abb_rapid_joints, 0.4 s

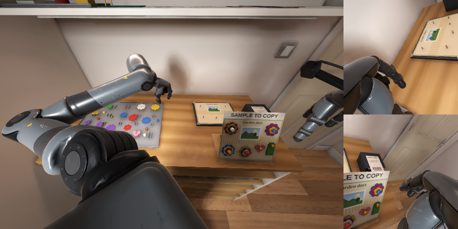R joints 95 50 -57 102 -108 96 -111, 505 13 299, 0 0 -100, 100 0 0, 96, tips 17 -13 122, 29 106 123, 6 107 125, -18 107 121. L joints -55 61 59 141 70 -70 29, 351 485 171, 0 0 -100, -97 -25 0, 27, tips 17 -17 123, 26 -76 125, 6 -44 75, -13 -40 67. Torso joints 596. Base. Head 54 44. Camera 98 66 534, 42 58 -70, 81 -59 0
T_ROB_R: MoveAbsJ [95.2,49.8,-56.8,101.8,-107.8,96.0,-110.9], vmax, fine, tool0;
T_ROB_R: g_MoveTo 96.0;
T_ROB_R: Set_thumb [16.8,-12.7,121.9];
T_ROB_R: Set_index [29.1,106.0,123.5];
T_ROB_R: Set_middle [5.6,107.0,124.6];
T_ROB_R: Set_ring [-18.0,106.8,121.1];
T_ROB_L: MoveAbsJ [-54.7,60.7,58.9,141.5,69.9,-69.9,29.4], vmax, fine, tool0;
T_ROB_L: g_MoveTo 26.7;
T_ROB_L: Set_thumb [17.0,-16.6,123.4];
T_ROB_L: Set_index [26.2,-76.0,124.7];
T_ROB_L: Set_middle [5.6,-43.8,74.6];
T_ROB_L: Set_ring [-13.1,-40.2,67.1];
Set_torso [595.5];
Set_base [0.0,0.0,0.0];
Set_head [53.9,44.4];

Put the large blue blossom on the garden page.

T_ROB_R: MoveAbsJ [95.3,49.9,-56.8,101.8,-107.7,96.1,-110.9], vmax, fine, tool0;
T_ROB_L: MoveAbsJ [-48.7,42.3,51.5,139.3,57.1,-74.2,21.7], vmax, fine, tool0;
T_ROB_L: g_MoveTo 27.4;
T_ROB_L: Set_thumb [17.0,-17.0,123.7];
T_ROB_L: Set_index [26.0,-76.0,124.7];
T_ROB_L: Set_middle [5.6,-43.8,74.5];
T_ROB_L: Set_ring [-13.1,-40.2,67.4];
